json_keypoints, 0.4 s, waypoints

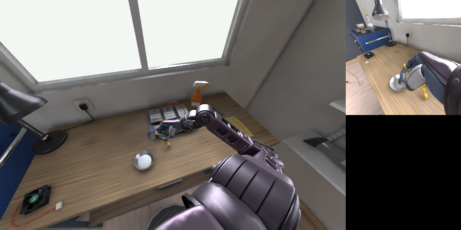R 343 -173 225, -9 70 -71, 99 12 0, 0, tips 14 36 91, 16 43 92, 6 38 53, -8 36 47, -18 35 43. Base. Head -39 46. Camera 113 -53 634, 54 -43 -72, -62 -78 0
{"arm": {"points": [353.8, -257.5, 309.9, 333.4, -174.5, 225.1, 353.2, -172.1, 225.1], "thumb": [14.0, 35.5, 91.3], "index": [16.0, 42.5, 92.1], "middle": [5.5, 37.7, 52.6], "ring": [-8.3, 36.3, 47.0], "little": [-18.3, 35.1, 42.7]}, "base": [0.0, 0.0, 0.000], "head": [-0.674, 0.801]}

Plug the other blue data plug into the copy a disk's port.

{"arm": {"points": [354.0, -257.8, 321.2, 333.5, -174.8, 236.4, 353.5, -172.4, 236.4], "thumb": [18.0, 53.3, 79.1], "index": [19.7, 26.5, 79.5], "ring": [-8.4, 36.5, 46.9], "little": [-17.8, 34.3, 43.5]}, "base": [-0.1, 0.0, 0.000]}
